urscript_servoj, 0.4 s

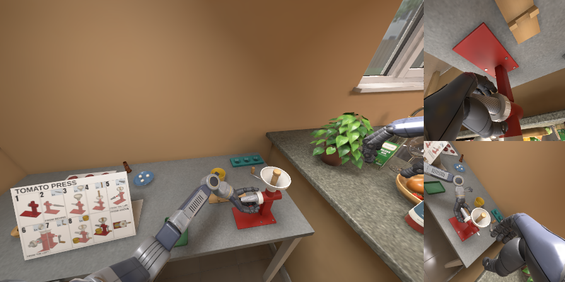R joints 80 100 -44 83 115 -102 -21, 404 -363 506, 0 0 -100, 76 65 0, 42, tips 15 18 124, 21 76 125, 4 75 126, -12 76 122, -28 78 109. L joints -5 39 -27 59 67 -68 130, 553 -149 150, 23 -97 3, 24 9 97, 61, tips 15 -9 124, 21 -85 126, 4 -85 125, -12 -85 122, -27 -87 110. Torso joints 700. Base. Camera 123 7 722, 84 9 -54, 11 -99 0
servoj([1.3878, 1.7514, -0.7762, 1.4441, 2.0087, -1.7817, -0.3598]) # right
rq_move(143) # right
set_thumb([0.015, 0.018, 0.124]) # right
set_index([0.021, 0.076, 0.125]) # right
set_middle([0.004, 0.075, 0.126]) # right
set_ring([-0.012, 0.076, 0.122]) # right
set_little([-0.028, 0.078, 0.109]) # right
servoj([-0.0876, 0.6850, -0.4697, 1.0235, 1.1730, -1.1842, 2.2605]) # left
rq_move(94) # left
set_thumb([0.015, -0.009, 0.124]) # left
set_index([0.021, -0.085, 0.126]) # left
set_middle([0.004, -0.085, 0.125]) # left
set_ring([-0.012, -0.085, 0.122]) # left
set_little([-0.027, -0.087, 0.110]) # left
set_torso([0.700])
set_base([0.000, 0.000, 0.0000])

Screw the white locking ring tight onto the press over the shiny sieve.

servoj([1.3899, 1.7508, -0.7745, 1.4466, 2.0101, -1.7823, -0.3586]) # right
set_middle([0.003, 0.076, 0.126]) # right
set_ring([-0.012, 0.075, 0.121]) # right
servoj([-0.1735, 0.8899, -0.3244, 0.5427, 1.4649, -1.4660, 2.4018]) # left
rq_move(158) # left
set_thumb([0.016, -0.021, 0.124]) # left
set_index([0.020, -0.078, 0.125]) # left
set_middle([0.004, -0.081, 0.125]) # left
set_ring([-0.012, -0.078, 0.122]) # left
set_little([-0.027, -0.081, 0.109]) # left
set_base([0.000, 0.000, -0.0003])
